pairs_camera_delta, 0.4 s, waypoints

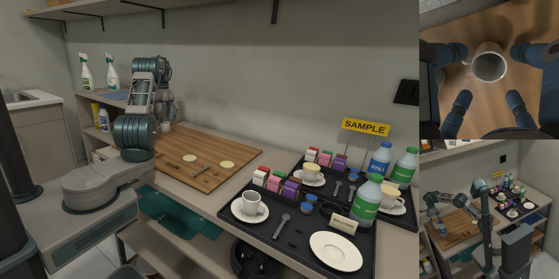R -248 -124 1190, -3 92 39, 99 9 -13, 75, tips 0 -47 158, 47 0 158, 0 47 157, -47 0 158. Base. Camera 1319, 3 -92 -39

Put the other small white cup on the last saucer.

position x=+0 y=+15 z=+5 rotation rx=+0.0 ry=+0.0 rz=+0.0 grip=-10 thumb thumb_x=+0 thumb_y=+5 thumb_z=+0 index index_x=-6 index_y=+0 index_z=+0 middle middle_x=+0 middle_y=-5 middle_z=+0 ring ring_x=+5 ring_y=+0 ring_z=+0 | base forward=+0 left=+0 turn_left=+0.0
